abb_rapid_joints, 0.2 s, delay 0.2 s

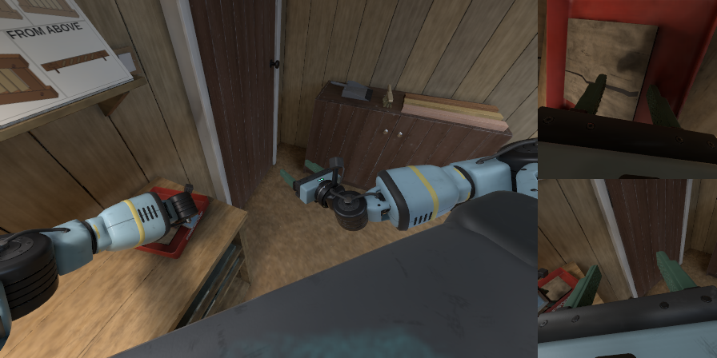R joints 90 65 -118 130 -30 -61 112, 484 -256 262, 97 16 -17, 16 -99 0, 80. L joints 81 11 -110 62 -135 66 37, 598 150 39, 49 31 -82, -46 -71 -54, 58. Torso joints 511. Base. Head -20 45. Camera 97 -28 659, 67 -24 -71, -34 -94 0
T_ROB_R: MoveAbsJ [90.3,64.9,-117.9,130.0,-29.7,-61.4,112.3], vmax, fine, tool0;
T_ROB_R: g_MoveTo 80.0;
T_ROB_L: MoveAbsJ [80.8,11.4,-109.9,62.3,-135.3,65.9,36.6], vmax, fine, tool0;
T_ROB_L: g_MoveTo 58.2;
Set_torso [511.3];
Set_base [0.0,0.0,0.0];
Set_head [-20.0,44.9];

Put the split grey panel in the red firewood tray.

T_ROB_L: MoveAbsJ [84.2,13.1,-108.8,68.6,-134.0,70.4,37.3], vmax, fine, tool0;
Set_base [-0.1,0.0,0.0];
Set_head [-19.9,44.9];
